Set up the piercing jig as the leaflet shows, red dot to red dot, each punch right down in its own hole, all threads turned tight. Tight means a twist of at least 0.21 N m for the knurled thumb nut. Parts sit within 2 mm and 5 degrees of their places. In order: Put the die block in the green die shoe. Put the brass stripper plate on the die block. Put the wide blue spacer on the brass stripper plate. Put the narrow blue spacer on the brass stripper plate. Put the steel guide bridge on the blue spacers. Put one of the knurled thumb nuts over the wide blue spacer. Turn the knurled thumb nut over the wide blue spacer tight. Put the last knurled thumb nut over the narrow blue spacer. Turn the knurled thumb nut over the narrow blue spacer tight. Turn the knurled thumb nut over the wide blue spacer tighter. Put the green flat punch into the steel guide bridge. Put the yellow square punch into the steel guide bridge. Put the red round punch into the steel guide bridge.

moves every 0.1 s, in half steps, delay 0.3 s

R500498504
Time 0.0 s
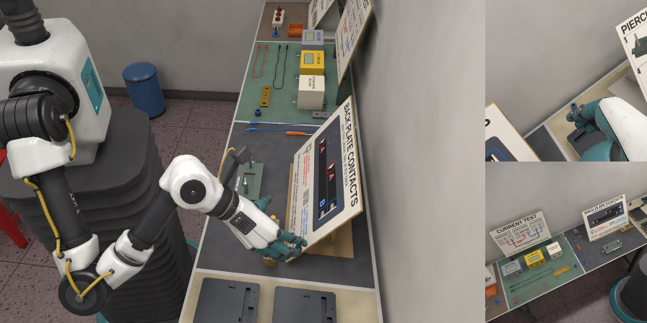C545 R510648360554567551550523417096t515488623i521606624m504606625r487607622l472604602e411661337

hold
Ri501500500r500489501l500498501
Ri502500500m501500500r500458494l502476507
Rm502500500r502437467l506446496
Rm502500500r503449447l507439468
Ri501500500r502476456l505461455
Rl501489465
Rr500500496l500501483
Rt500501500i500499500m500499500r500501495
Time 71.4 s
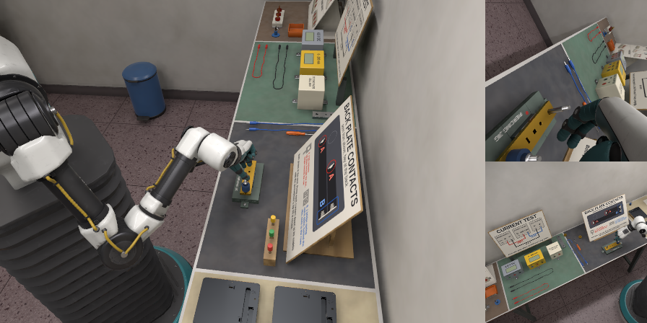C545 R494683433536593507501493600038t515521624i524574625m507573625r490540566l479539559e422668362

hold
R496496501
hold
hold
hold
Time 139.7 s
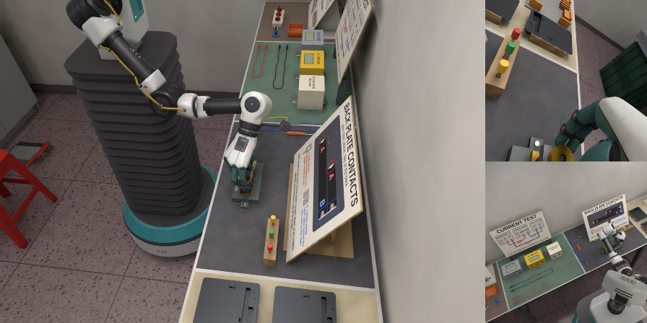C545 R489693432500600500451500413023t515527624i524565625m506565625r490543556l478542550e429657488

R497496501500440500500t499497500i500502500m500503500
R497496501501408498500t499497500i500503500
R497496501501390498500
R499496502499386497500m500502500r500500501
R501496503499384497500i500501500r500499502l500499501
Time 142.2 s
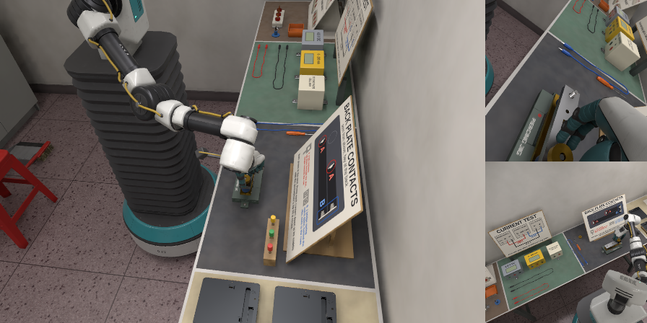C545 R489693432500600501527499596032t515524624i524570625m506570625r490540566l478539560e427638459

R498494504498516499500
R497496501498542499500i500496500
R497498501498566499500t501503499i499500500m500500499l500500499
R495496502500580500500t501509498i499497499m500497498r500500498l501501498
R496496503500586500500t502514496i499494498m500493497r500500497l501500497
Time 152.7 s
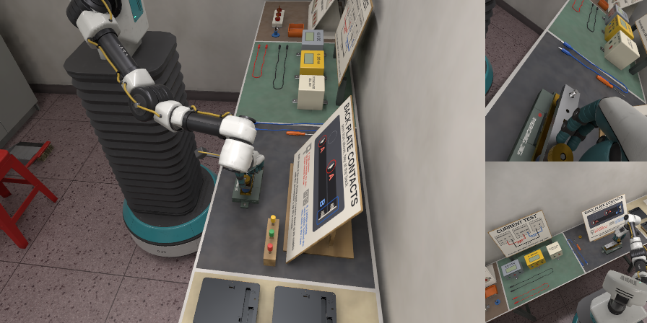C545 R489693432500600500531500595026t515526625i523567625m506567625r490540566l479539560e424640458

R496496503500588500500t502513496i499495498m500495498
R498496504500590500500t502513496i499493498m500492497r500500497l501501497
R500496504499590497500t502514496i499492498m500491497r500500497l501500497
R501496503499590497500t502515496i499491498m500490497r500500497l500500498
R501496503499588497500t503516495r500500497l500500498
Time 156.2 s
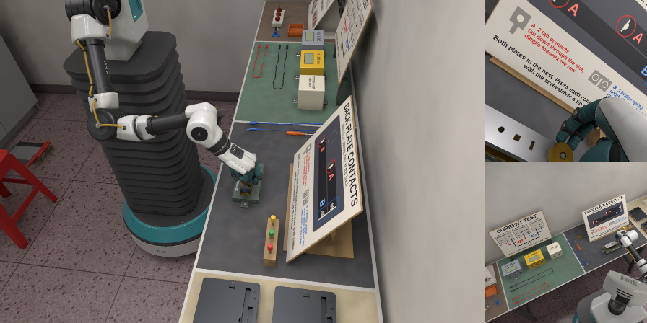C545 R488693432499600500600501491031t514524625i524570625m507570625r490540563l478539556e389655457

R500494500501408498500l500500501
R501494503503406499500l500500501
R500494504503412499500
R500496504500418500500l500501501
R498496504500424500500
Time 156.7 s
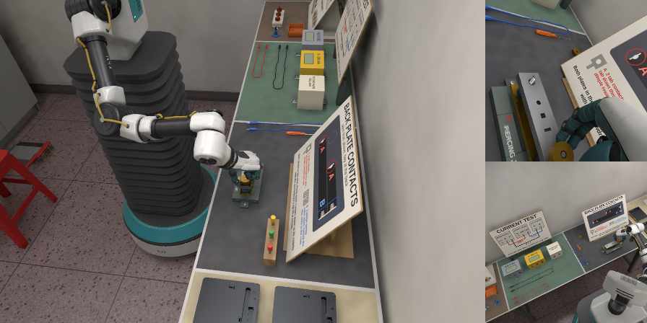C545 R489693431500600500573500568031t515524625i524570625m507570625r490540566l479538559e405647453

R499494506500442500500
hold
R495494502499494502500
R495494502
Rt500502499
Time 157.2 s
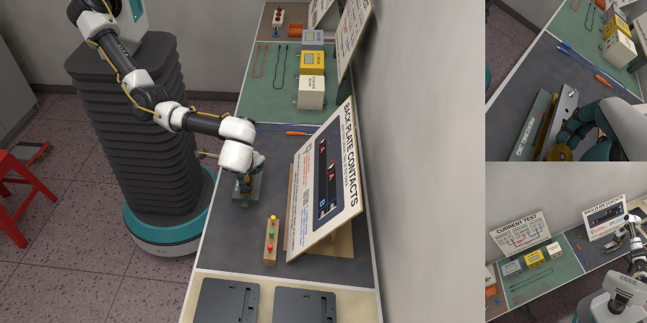C545 R489693432500600501526499596031t515524625i524570625m507570625r490540566l479539560e426638459

R498496504500504500500t500505499i500496500m500496500
R498496504498510499500t500505500
R497496501497530501500i500496500m500496500
R497496501497558501500t500502500i499500500m499500500
R495496502500576500500t501510497i499497499m499497499r500501498l500500498
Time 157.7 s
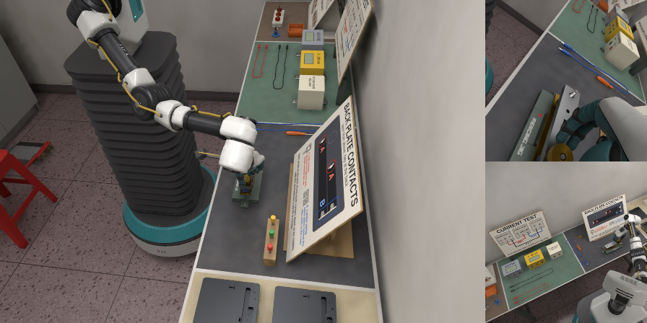C545 R489693431500600500529500596026t515527624i524567625m507567625r490540566l479539560e425639458

R496496503501586498500t502517494i498492498m499492497r500500497l501500497
R499498502501590498500t502515495
R501496503499592497500t501515496i499490498m500489497r500500497l501501497
R501496503498590499500m500490497r500500497
R501496503500590500500t500514496i499491498m500491497l500500498
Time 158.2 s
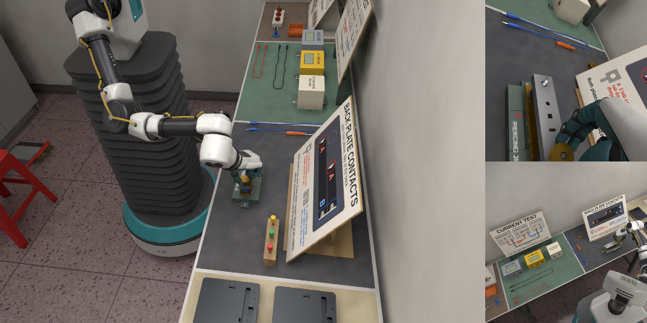C545 R488693431499600500582501558022t516530623i523566625m506567625r490540563l479539557e401648453

R499496502500592500500t500513496i499494498m500493497r500500497l500500498
R499496502498594499500t500510497i499495498m500495498l500500498
R500498500498598499500t500508498i499496499m500496498r500501497l500501498
R500496500498602499500t500507498i499496499m500495498l500501498
R500496500499608502500t500509498
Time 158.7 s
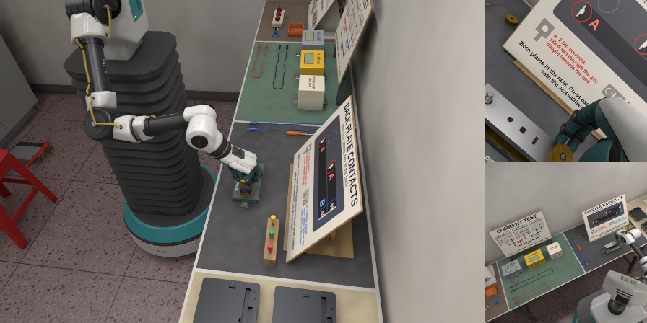C545 R489693432500600501596500471022t515529624i524566625m506567625r490540559l479540553e389657459

R498498499499612502500r499501499l500501499
R498496499499614502500
R498496499498614504500
R498496499498616504500r500501499
R497496501496614503500
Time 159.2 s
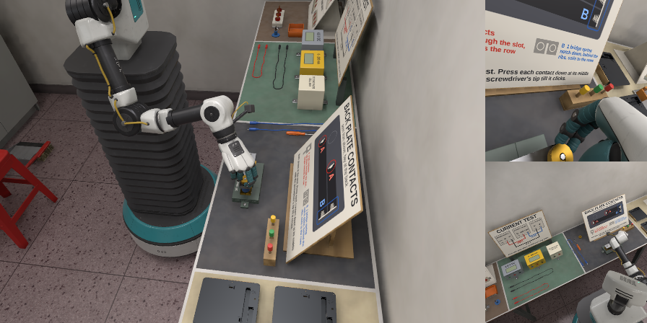C545 R489693432501600502537502407023t515528624i524565625m506566625r490541557l478542551e406667481

R496496500497602501500
R496496500497558501500
R496496500499520502500
hold
hold
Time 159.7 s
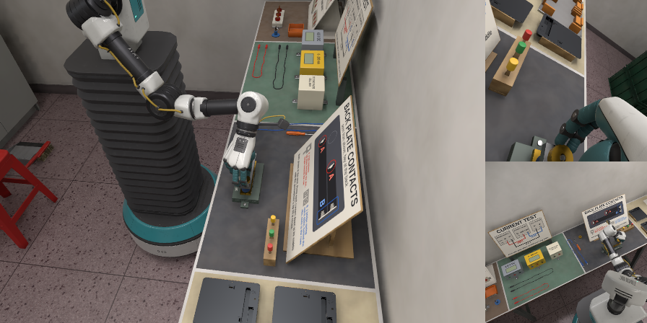C545 R489693432500600501452501412023t514528624i524565625m506566625r490542556l478542551e428658488

R497496501498482499500t500506499i499499500m500498500
R497496501498462499500t500502500i500499500m500499500
R496496500501430498500t500499500i500501500m500502500
R496498500501402498500t499497500i500503500m500504500
R497498501500388500500
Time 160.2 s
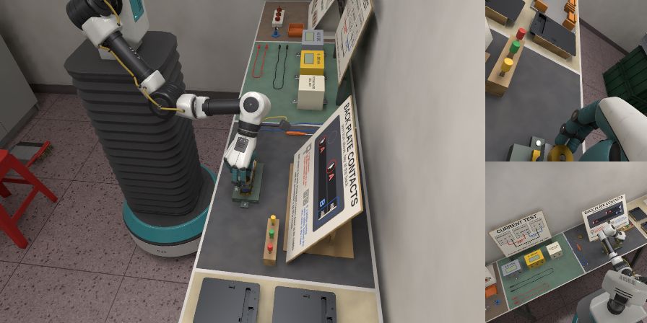C545 R489693432500600500461500408024t516527625i524565625m506566625r490542556l478542551e426659488

R499496502498386499500m500501500
R501494503499384497500t500499500i500501500r500499502l500499501
R500496504501384498500
R502494505501386498500
R501494507502388496500i500501500m500501500r500500503l500500502
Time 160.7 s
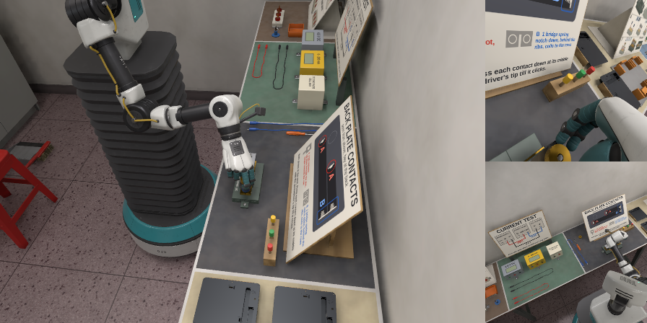C545 R488694431499600500551501414030t515524625i524568625m506569625r490542556l478542551e403666478

R501494507502394496500r500499504l501498503
R501492507502400496500i500501500l501499505
R502492505502404496500l501499504
R502492505502406496500r500500502l500500502
R502494505502408496500r500500502l500500501
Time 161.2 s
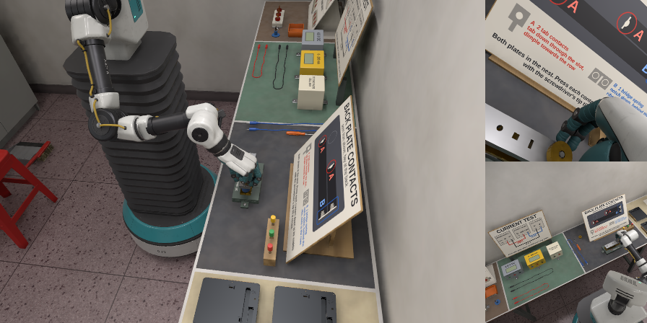C545 R488694431498600500600502491031t515523625i524570625m506569625r490540561l479539555e390655457

R500494504502406496500r500500502l500500501
R501494503501404498500
R501494503501412498500
R502494505501420498500
R500494504500426500500r500500501
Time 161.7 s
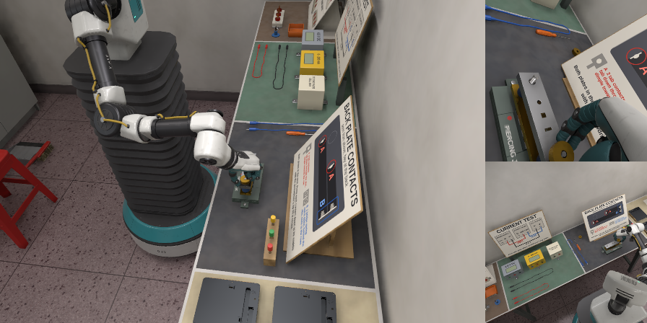C545 R488694431499600500573501568032t515523625i524570625m506570625r490540564l478539558e405647453

R497494505500444500500
R497494505500472500500
Rr500500501l501500501
hold
hold
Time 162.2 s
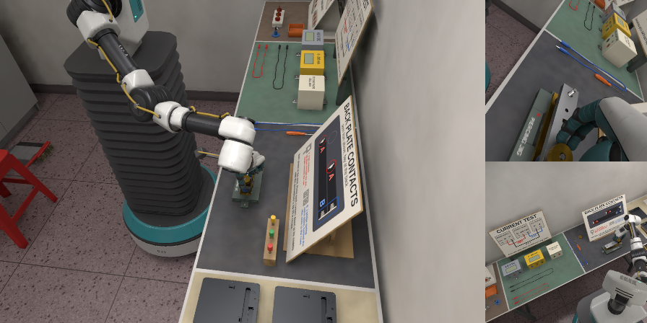C545 R489693432500600501526499596032t515523625i524570625m506570625r490540565l478539558e427638458

R498496504500506500500t500505499i500496500m500496500
R498498504498516499500
R497498501497542501500t500505500i500496500m500496500
R496496500497568501500t501507498i500498499m500498499
R496496500500582500500t502516495i499493498m500494497r500500497l500500498
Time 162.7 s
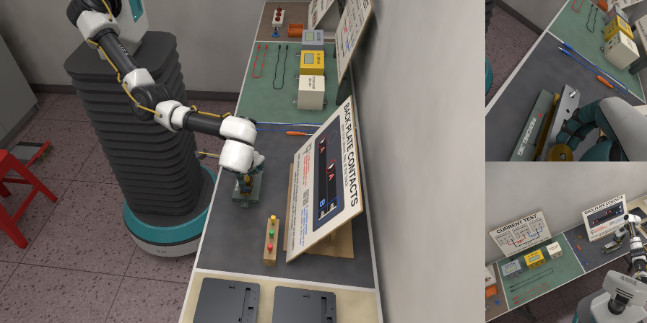C545 R489693432500600500531500595026t515526624i524567625m506567625r490540566l479539559e425639458

R497496501501588498500t502521493i498490497m500490496
R499496502501590498500t502518494r500500497l500500497
R500496504499590497500i498489497r500500497
R500496504498590499500t501516495i498490497r500500497l501501498
R501496503500590500500t501515496m500491497r500500497l501501498
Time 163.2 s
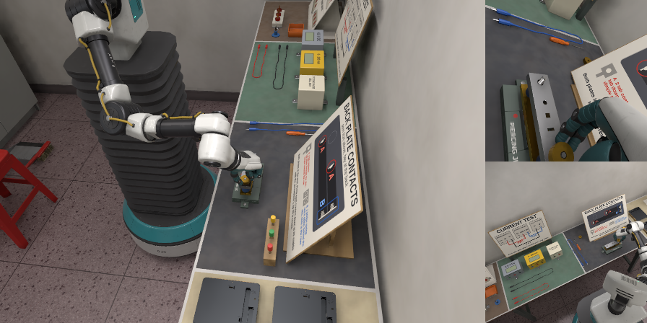C545 R489694431499600500585501552021t515531623i524567625m506567625r490540563l479539557e399649453

R501496503500592500500r500500497l500501498
R499496502498594499500t502514496i499492498m500492497l500500498
R500496500498600499500i499493499m500493498r500501497l500500498
R500496500498606499500t502513497l500501498
R500496500499610502500t501512497i498494499m499494498
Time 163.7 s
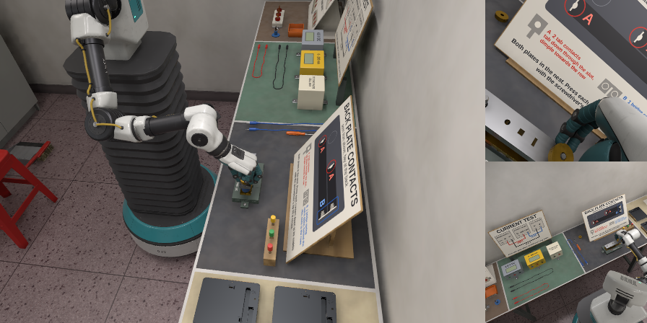C545 R489694432499600501596501473022t515530624i524566625m506566625r490540559l479540554e390658461

R500496500499614502500t501511497m499495498r499501499l500501499
R500496500498614504500t500510497i499496498m500496498l500501499
R498496499498616504500t500509498i499497499m500497499r500502499
R498496499498616504500t500508498m500498499
R498496499499614502500t501510498m500497499
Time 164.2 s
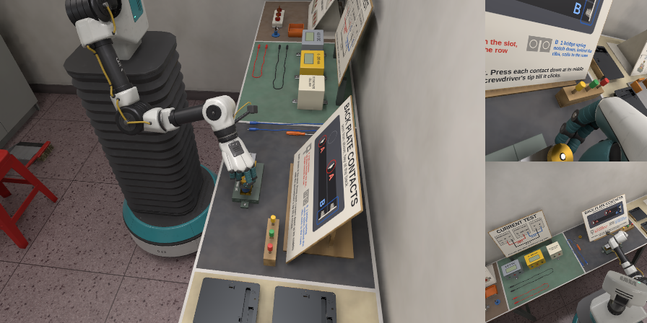C545 R489694432501600501529501404022t515528624i524566625m506566625r490541556l478542552e408667482

R497496501499586502500t502511497i499496499
R496494500498542504500r499500500
hold
hold
R496496500500498500500
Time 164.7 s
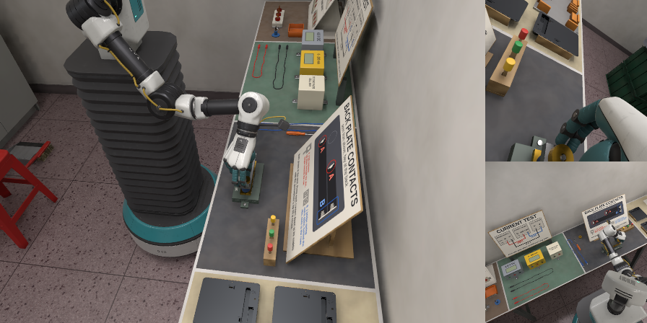C545 R489694432500600500452500412023t514528624i523566625m506566625r490543556l478542551e429658488

R497496501500486500500t501505499i500498500m500499500
R497496501500466500500t499500500i500501500m500501500
R498496499502436501500t499497500i500502500m500503500
R497496501502410501500t499497500i500503500m500503500
R495498502500396500500i500502500
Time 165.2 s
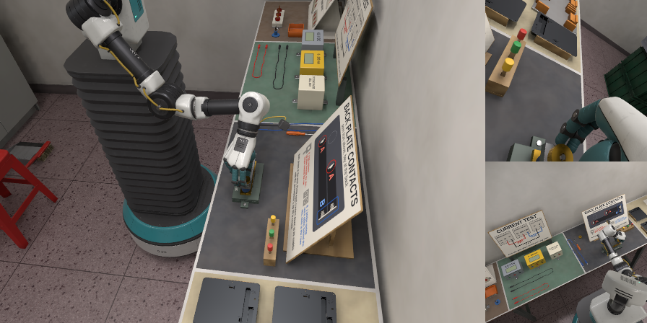C545 R489693432500600500462500408024t515527624i524566625m506566625r490543556l478542551e426660488

R496498500500394500500
R499498502500394500500r500499501l500499501
R501496503501400498500t501499500i500501500m500501500r501497503l500500503
R500496504501436498500l501498504
R500496504501474498500r500499503
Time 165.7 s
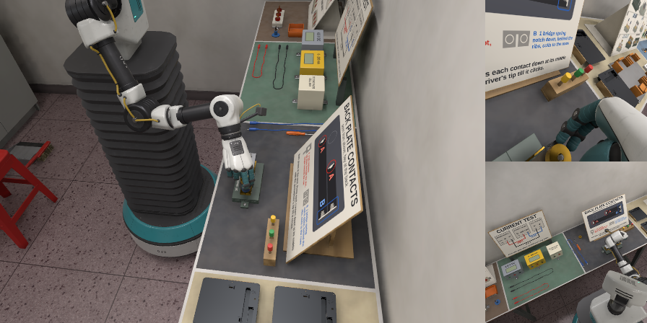C545 R489694431499600500555500416030t514524624i523569625m506569625r490542556l478542552e404667479

Rr500501504l500499502
Rr500501504l500500503
Rr500499503
Rr500499503
R498498499r500500502l500500501
